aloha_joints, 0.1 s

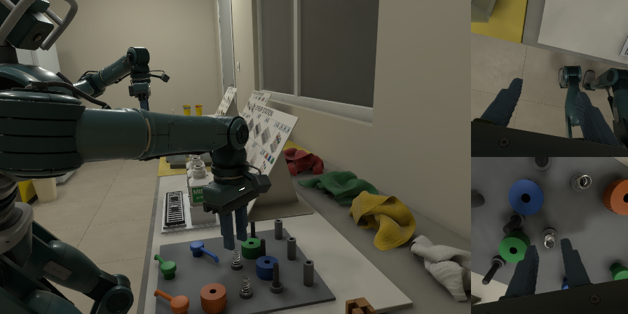R joints 96 72 -105 105 -92 80 -87, 426 -375 79, 1 -1 -100, -86 -50 -1, 29. L joints 103 70 -79 124 -73 107 -134, 344 286 252, 1 0 -100, -18 -98 0, 65. Torso joints 319. Base. Camera 241 -903 392, 33 91 -26, 93 -36 -5
[1.805, 1.225, -1.376, 2.157, -1.268, 1.862, -2.334, 0.59, 1.669, 1.254, -1.839, 1.836, -1.605, 1.389, -1.516, 0.26, 0.319, 0.000, 0.000, 0.000]

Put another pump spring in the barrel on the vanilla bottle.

[1.805, 1.226, -1.376, 2.157, -1.268, 1.862, -2.334, 0.59, 1.638, 1.244, -1.849, 1.828, -1.618, 1.357, -1.511, 0.26, 0.319, 0.000, 0.000, 0.000]
